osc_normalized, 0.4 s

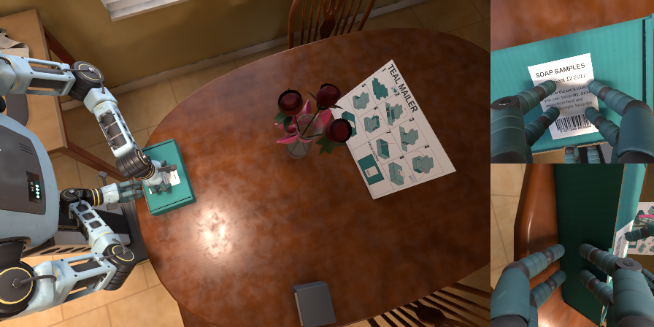R 214 2 789, 81 -1 -59, 59 -1 81, 15, tips 18 -16 131, 19 15 131, -19 16 131, -19 -16 131. L 319 -6 840, 12 -3 -99, -23 -97 0, 36, tips 19 26 131, 19 -26 131, -19 -24 130, -19 24 131. Base. Camera 505 -310 1825, 11 24 -96, 93 -37 1

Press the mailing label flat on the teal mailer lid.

[0.000, 0.000, 0.000, 0.000, 0.000, 0.000, 0.70, 0.000, 0.000, 0.000, 0.000, 0.000, 0.000, 0.000, 0.000, 0.000, 0.000, 0.000, 0.000, -0.082, 0.013, 0.121, 0.000, 0.000, 0.000, 0.34, 0.000, 0.000, 0.000, 0.000, 0.000, 0.000, 0.000, -0.004, 0.010, 0.000, 0.006, 0.001, 0.000, 0.000, 0.000]
